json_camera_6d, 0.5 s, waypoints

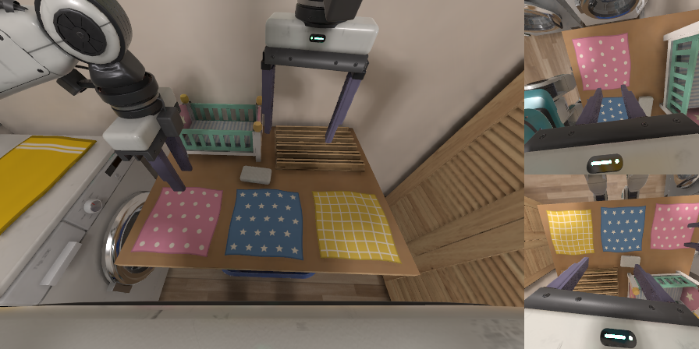R 71 -87 342, 0 62 79, -97 -18 14, 108. L -177 3 385, 0 61 79, 2 -79 61, 45. Base. Head 0 52. Camera 465, 0 -62 -79
{"right": {"position": [0.071, -0.087, 0.342], "rotation": [-0.231, 0.766, -0.600, -0.973, -0.184, 0.139], "gripper": 0.108}, "left": {"position": [-0.177, 0.003, 0.385], "rotation": [-1.000, -0.015, 0.011, 0.019, -0.789, 0.614], "gripper": 0.045}, "base": [0.000, 0.000, 0.000], "head": [0.000, 0.908]}

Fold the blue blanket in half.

{"right": {"position": [0.083, -0.066, 0.348], "rotation": [-0.533, 0.667, -0.521, -0.846, -0.423, 0.324], "gripper": 0.094}, "left": {"position": [-0.145, 0.023, 0.396], "rotation": [-0.999, -0.035, 0.026, 0.043, -0.789, 0.613], "gripper": 0.045}, "base": [0.000, 0.000, 0.000], "head": [0.000, 0.908]}
